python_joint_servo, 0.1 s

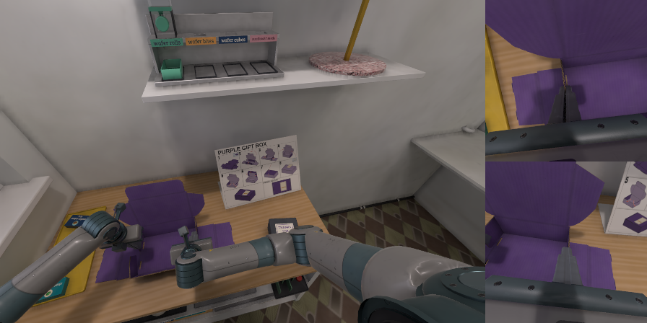R joints 35 10 -84 105 -11 -95 87, 535 50 93, 73 -2 -68, -6 -100 -4, 0. L joints 33 42 -54 102 41 -80 43, 581 276 57, 23 -2 -97, -7 -100 0, 2. Torso joints 907. Base. Camera 133 -24 819, 71 -22 -67, -30 -96 0
right.servo_j([0.609, 0.178, -1.474, 1.838, -0.195, -1.655, 1.526])
right.gripper.move(0.000)
left.servo_j([0.580, 0.734, -0.946, 1.777, 0.722, -1.395, 0.754])
left.gripper.move(0.002)
torso.move(0.907)
base.move(0.000, 0.000, 0.000)

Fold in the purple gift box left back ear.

right.servo_j([0.599, 0.172, -1.518, 1.810, -0.291, -1.674, 1.552])
left.servo_j([0.583, 0.724, -0.951, 1.748, 0.740, -1.397, 0.738])
left.gripper.move(0.000)
